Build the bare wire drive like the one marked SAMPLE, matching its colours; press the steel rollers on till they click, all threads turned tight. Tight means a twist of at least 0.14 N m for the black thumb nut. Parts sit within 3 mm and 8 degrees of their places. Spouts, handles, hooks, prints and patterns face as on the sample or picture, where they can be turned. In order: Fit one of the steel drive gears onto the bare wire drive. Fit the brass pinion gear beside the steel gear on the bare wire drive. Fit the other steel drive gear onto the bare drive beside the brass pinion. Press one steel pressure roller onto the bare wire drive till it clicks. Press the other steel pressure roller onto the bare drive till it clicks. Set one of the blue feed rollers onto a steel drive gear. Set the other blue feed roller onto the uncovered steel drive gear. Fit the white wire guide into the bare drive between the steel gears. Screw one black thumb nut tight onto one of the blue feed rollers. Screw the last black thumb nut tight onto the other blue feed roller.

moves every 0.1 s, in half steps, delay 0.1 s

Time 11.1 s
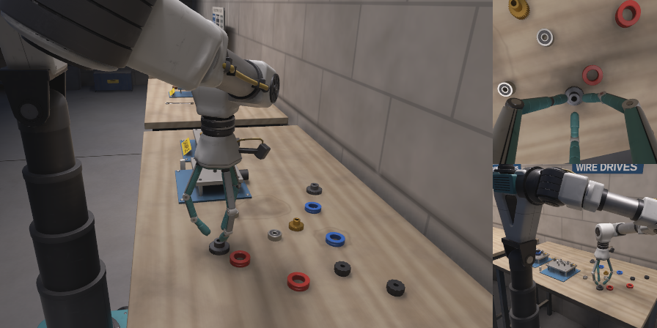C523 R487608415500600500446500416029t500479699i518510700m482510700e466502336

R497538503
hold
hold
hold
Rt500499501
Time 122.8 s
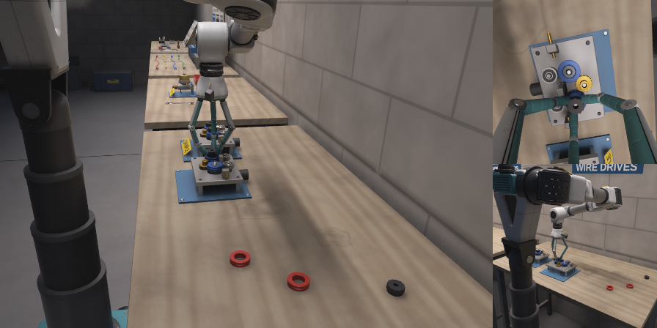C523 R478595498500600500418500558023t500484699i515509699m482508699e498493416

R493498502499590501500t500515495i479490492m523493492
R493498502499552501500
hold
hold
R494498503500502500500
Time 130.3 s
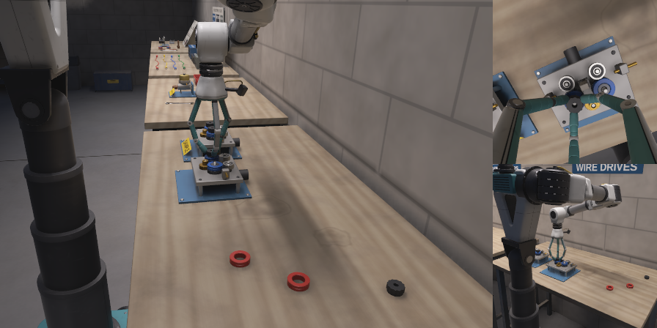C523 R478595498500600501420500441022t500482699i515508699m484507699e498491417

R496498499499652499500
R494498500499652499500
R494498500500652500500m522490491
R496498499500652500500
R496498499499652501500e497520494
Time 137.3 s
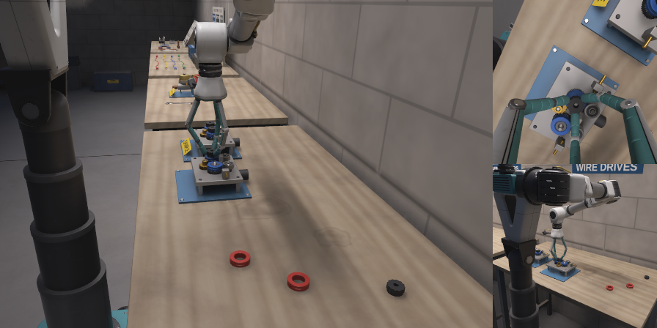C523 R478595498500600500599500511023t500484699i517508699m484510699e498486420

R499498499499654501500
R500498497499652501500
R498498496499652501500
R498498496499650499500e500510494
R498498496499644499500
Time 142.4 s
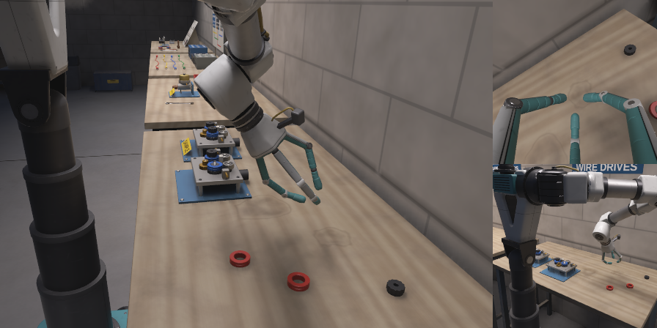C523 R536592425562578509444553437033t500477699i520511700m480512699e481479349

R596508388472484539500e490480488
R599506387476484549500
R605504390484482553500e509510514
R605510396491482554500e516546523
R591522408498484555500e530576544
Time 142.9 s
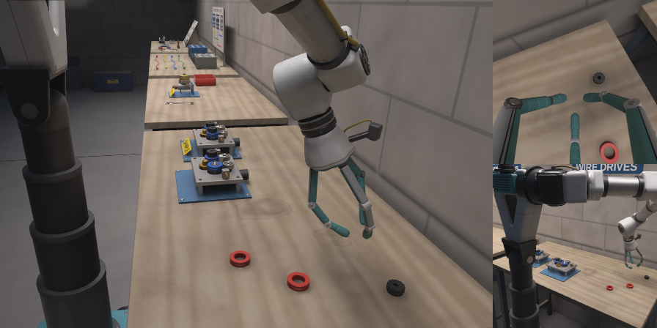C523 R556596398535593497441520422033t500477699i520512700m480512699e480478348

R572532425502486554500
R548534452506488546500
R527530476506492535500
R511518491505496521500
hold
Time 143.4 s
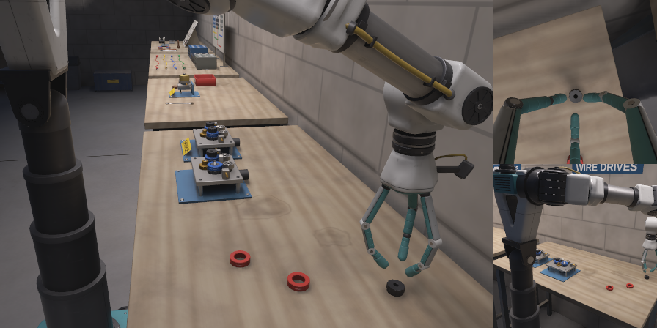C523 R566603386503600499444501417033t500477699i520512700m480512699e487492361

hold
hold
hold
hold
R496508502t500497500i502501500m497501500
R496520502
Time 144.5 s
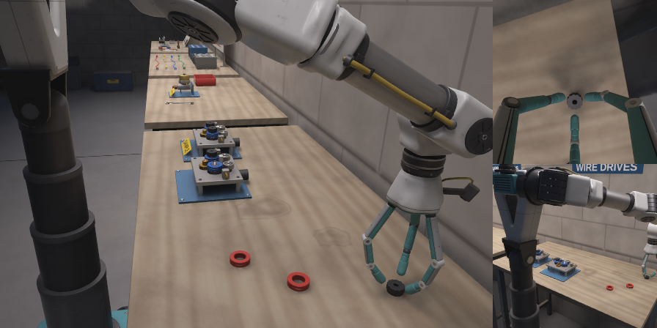C523 R566612386500600500444500417039t500474700i522513700m478513699e488499365

hold
hold
R496498502
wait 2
Rt500505500i495497500m504498500
hold
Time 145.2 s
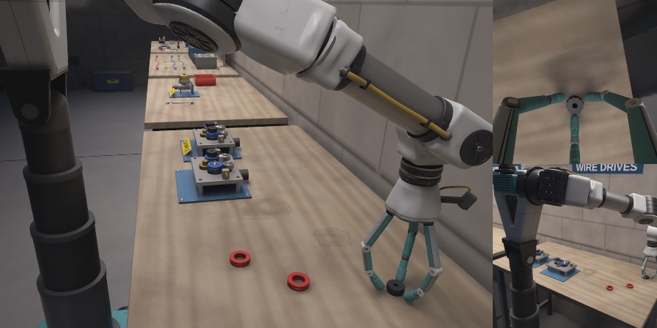C523 R566614386500600500444500417039t500474700i522513700m478513699e488500366

Rt500505500
Rt500505500i495497500m504498500
Rt500505500i495497500m504498500
Rt500501500i499500500m504498500
Rt500505498i493496497m507496498
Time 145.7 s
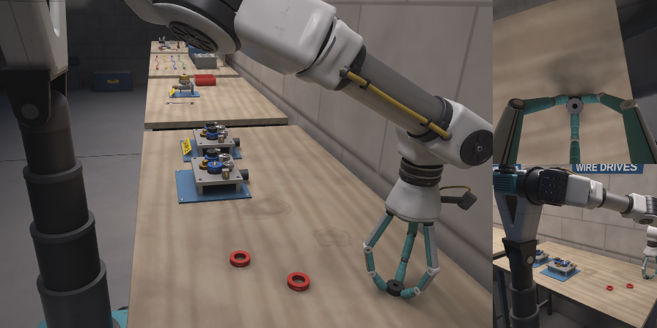C523 R566614386500600500444500417026t500481700i516510700m482510700e488500366

Rt500512496i485491494m514491495
Rt500515495i481489492m517490493
Rt500511496i486491494m514492494
R497488503500498500500
R497474503
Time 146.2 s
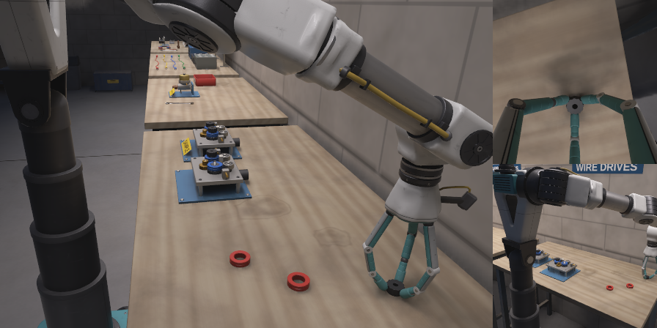C523 R566614386500600500444500417024t500482699i515509699m483510699e488500366

R490452510500486500500
R478430521500470500500
R460422542500450500500
R437428570500432500500
R418442591499418501500
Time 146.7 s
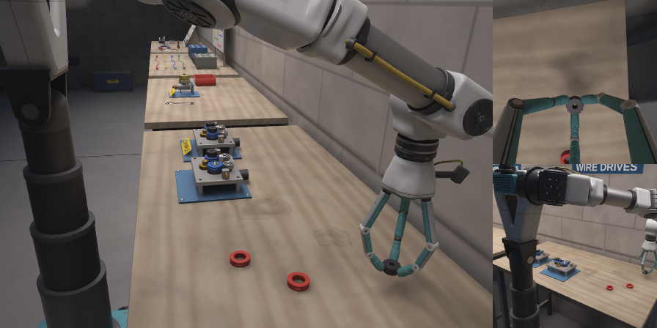C523 R562602391500600500465501406024t500482699i515509699m483510699e487490359

R408458605499408501500e494458480
R403468610499402501500e498464493
R403474610501400501500t500511497i486490495m515492495
R406476607501398501500t500510497i487490495
R406478604501398501500m514493495
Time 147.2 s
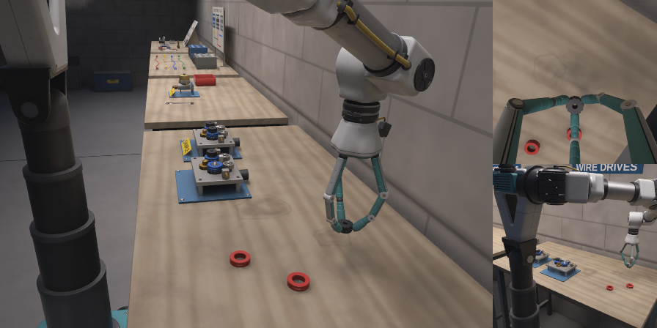C523 R544596412500600500530500404024t500482699i515509699m483510699e486483357

R410478602500396500500
R412478601500396500500
R413478599500396500500e517488529
R414480598499396501500t500511497i485492495m514491495e518488533
R413480597499396501500e521486542
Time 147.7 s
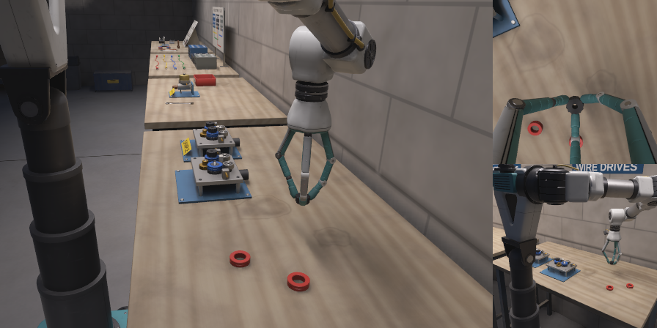C523 R527592432501600500585499448024t500482699i515508699m484510699e489480362

R413480597499396501500i484491494m515490494e521490545
R412480598500398503500e523490552
R410480599500398503500e525488559
R410478602501396501500t500510497i486491495m514492495
R409478604501396501500
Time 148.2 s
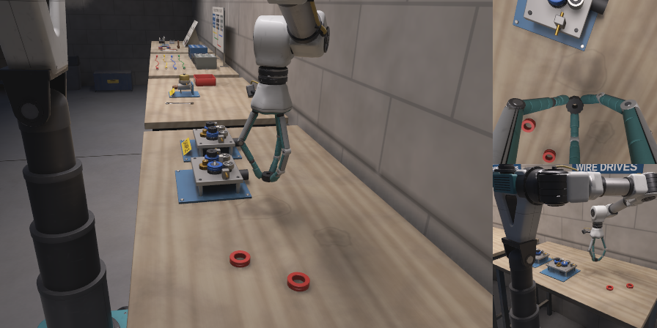C523 R511589449500600500600500509023t500482699i515509699m483509699e493477371

R406478607501398501500
R403478610500400500500
R402480611500404500500
R401486613500408500500
R409500601500420500500
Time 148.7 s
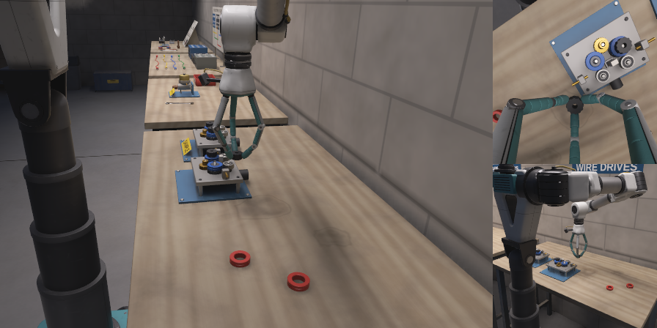C523 R491585473500600500566500575024t500482699i515509699m483509699e498476392

R424520585501436501500e507516589
R446534559501456501500
R469538534500474500500
R485530516
hold
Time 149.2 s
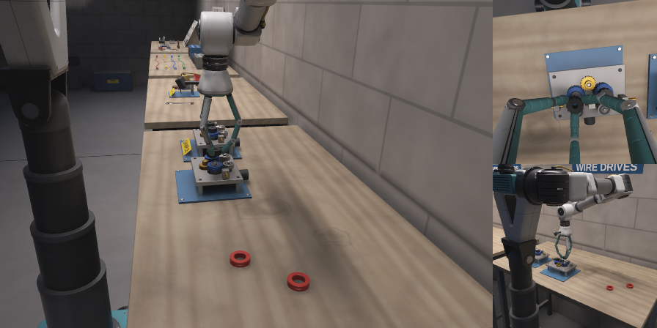C523 R481590484500600500539501592024t500482699i515509699m483509699e499480406

R496508502
hold
hold
Ri487490495m515493495
hold
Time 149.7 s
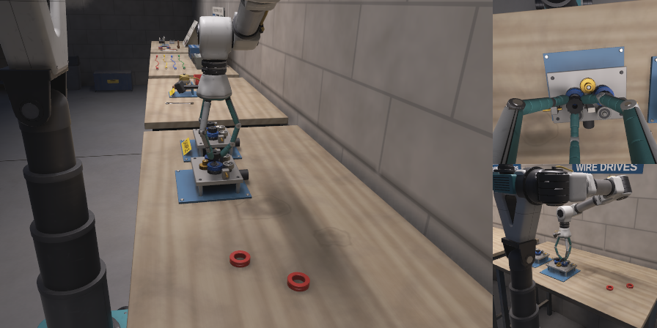C523 R481592484500600500539500592024t500482699i515509699m483509699e499480407

hold
R496502502
R496506502
R496510502i485492495m513491495
R499510501
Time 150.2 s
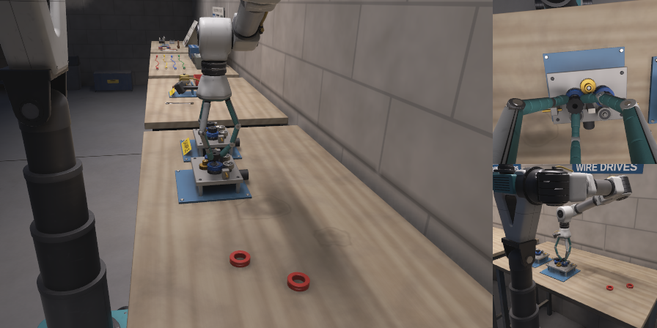C523 R481592484500600500539500592024t500482699i516508699m484511699e499481407

R499510501t500511497i484492494m514489494
R499508501
hold
R497502503t500510497i487491495m514493495
hold
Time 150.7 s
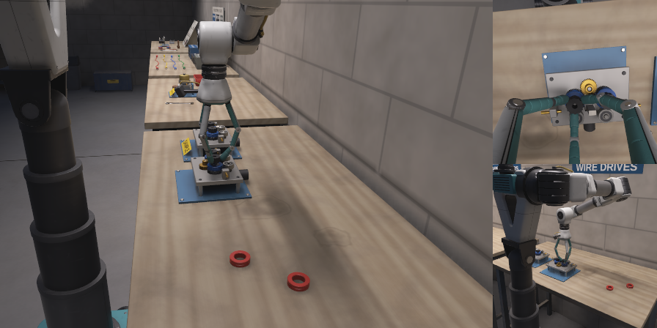C523 R481594484500600500539500592023t500482699i515509699m483509699e499482407

hold
hold
R496498502500516500500
R496498502501536499500
R496500502500574500500
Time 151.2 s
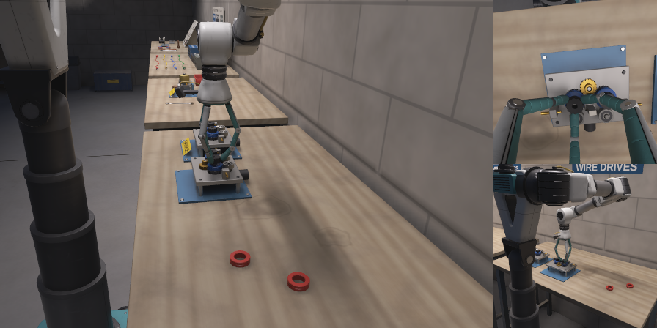C523 R481594484500600500545500589024t500482699i515508699m483510699e499482407

R497500500500608500500
R499500501500634500500
R499498501500646500500t500512497i483491494m516488494
R496498502500650500500t500513496i481491493m517486493e498512496
R497500500500652500500t500514495i479490492m518485492
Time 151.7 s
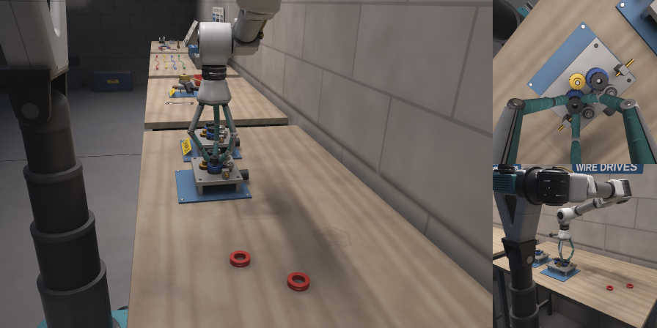C523 R481595485500600500597500524023t500483699i516508699m484511699e499485406

R497500500499652499500t500514495
R497500500500652500500i478490492m519485492
R497498500500652500500t500514496
R497498500500652500500
R497498500500652500500e498516490
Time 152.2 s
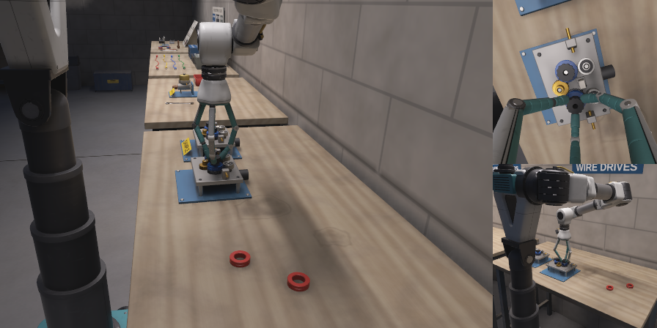C523 R481595485500600500570500429023t500483698i516507699m484510698e499488404

R496498502500652500500i477492492
R494498500500652500500
R494500500500652500500
R494500500499652501500
R494498500499652501500e496524493
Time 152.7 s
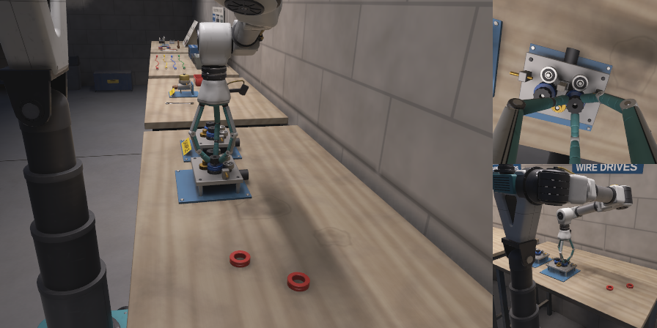C523 R481595484500600500474500403023t500483699i516507699m484510698e498492402

R494500500499654501500i476493491m518486492
R493500502500654500500
R494500503500652500500
R494498503500652500500e495522490
R494498503500652500500
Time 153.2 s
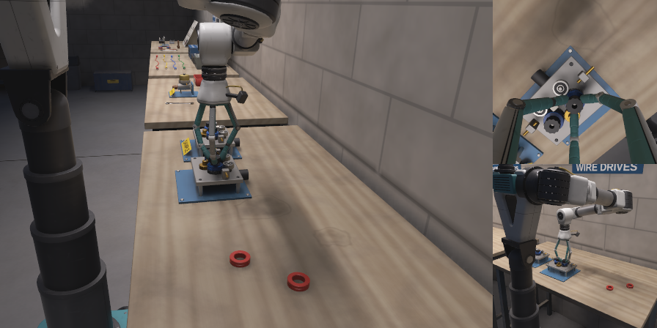C523 R481595484500600500403500474023t500482699i515508699m483508698e497497401

R494498503500652500500
R494498503500652500500
R496498504500650500500i478493492m520488492
R496498504500642500500e493528490
R496498504500626500500
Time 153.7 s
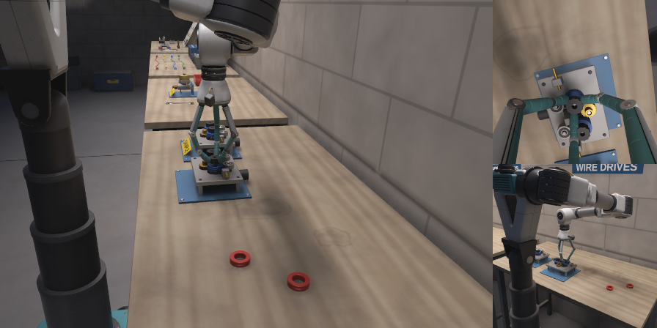C523 R481595484500600500428500569023t500482699i514508699m482508699e496503399

R496498504500588500500
R497500503500550500500
Ri480492493m521488492
hold
R499498504
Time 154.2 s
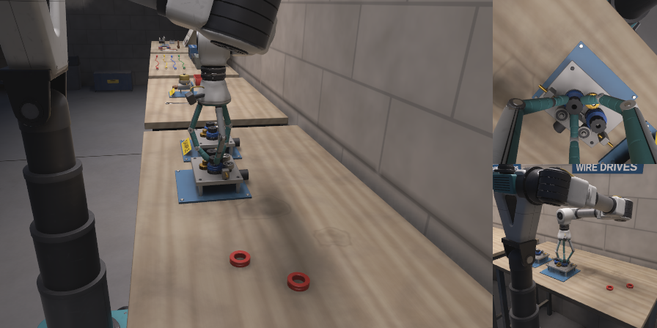C523 R481595484500600500460500592023t500482699i514509699m483509699e495505399

hold
R499498504500498500500t500511497i485493495m516491495
R497494503500484500500t500504499i495498499m505497499
R497488503500464500500t500499500i500501500m499500500
R497488503500428500500t500499500i501501500m499501500
R497490503500396500500t500499500i502501500m499502500
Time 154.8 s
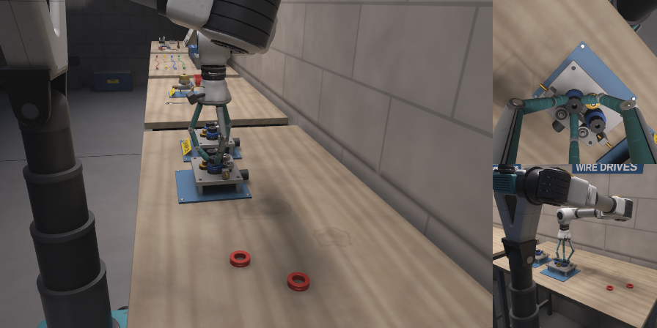C523 R481594484500600500450500587026t500480699i515510699m481509699e496503399

R497494503500372500500t500498500m498502500e509468503
R497498503500360500500m499501500
R499498501500356500500t500499499i501500499
R499500501500354500500i503501500
R499498501500354500500i503501500
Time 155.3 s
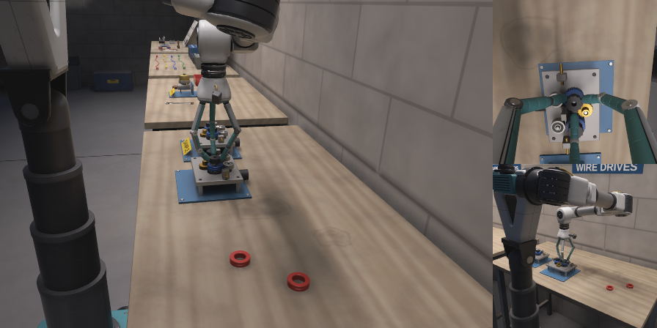C523 R481593485500600500401500517031t500478699i517511699m480511699e497498401

R497498500500354500500e506470503
R499498501500354500500t500499501
R499498501500354500500i501500500m500501500
R499500501500354500500
R497498500500354500500
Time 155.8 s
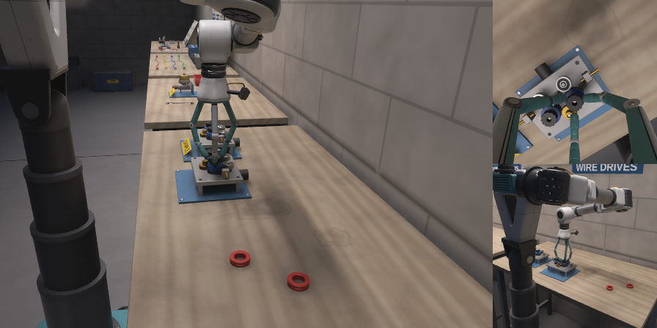C523 R481593485500600500433500426033t500477699i520511699m480511699e498493402

R497498500500354500500
R496498502500354500500
R499498501500354500500e503478506
R499498501500354500500
R499498501500354500500
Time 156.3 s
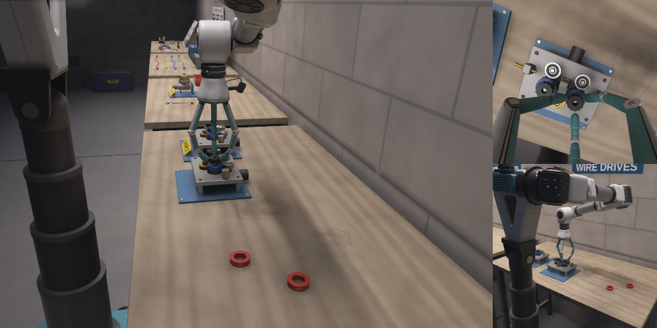C523 R481593484500600500526500404034t500477699i520511699m480512699e499489404

R497498500500354500500
R499498501500354500500
R497498503500354500500
R497500503500354500500e502484504
R499498501500354500500
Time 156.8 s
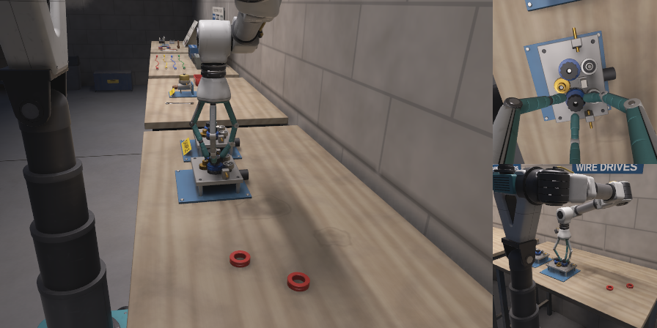C523 R481593484500600500595500470034t500477699i520511699m480512699e499486405

R499498501500354500500
R497498503500354500500
R496500502500354500500
R497500500500360500500
R499502501500384500500
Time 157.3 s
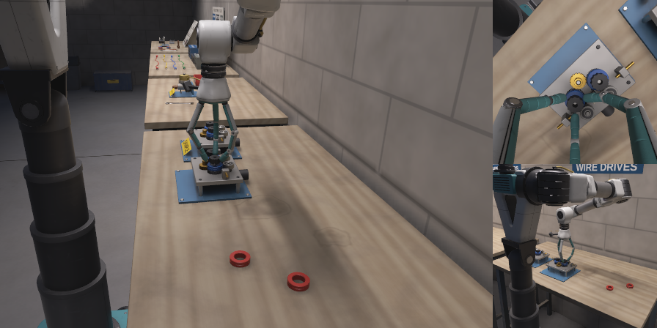C523 R481594484500600500577500564034t500477699i520511699m480512699e499484406

R499504501500414500500e500490506
R497504503500448500500
hold
hold
hold
